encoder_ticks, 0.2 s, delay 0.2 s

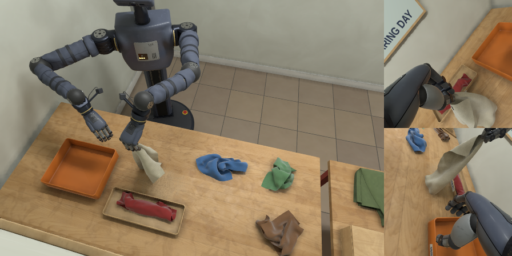R joints 86 68 -85 114 83 -56 10, 517 -238 192, 0 0 -100, 79 62 0, 57, tips 15 11 125, 21 83 126, 4 83 125, -13 84 122, -28 86 109. L joints 96 0 -69 46 78 -73 3, 683 -71 328, -1 0 -100, -74 68 1, 0, tips 14 -37 125, 20 -51 126, 4 -49 127, -13 -47 122, -28 -49 109. Torso joints 681. Base. Camera 1193 130 1219, -53 5 -85, 11 99 -1
3031,2818,1085,3343,2998,1414,2159,57,15,11,125,21,83,126,4,83,125,-13,84,122,-28,86,109,3141,2048,1266,2572,2934,1218,2079,0,14,-37,125,20,-51,126,4,-49,127,-13,-47,122,-28,-49,109,681,0,0,2048

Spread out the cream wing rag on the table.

3034,2831,1087,3353,2992,1409,2177,58,15,11,125,21,83,126,4,83,125,-13,84,122,-28,85,109,3062,2113,1236,2719,2890,1267,2150,0,17,-55,118,20,-41,122,5,-42,123,-13,-47,122,-28,-49,109,680,0,0,2048
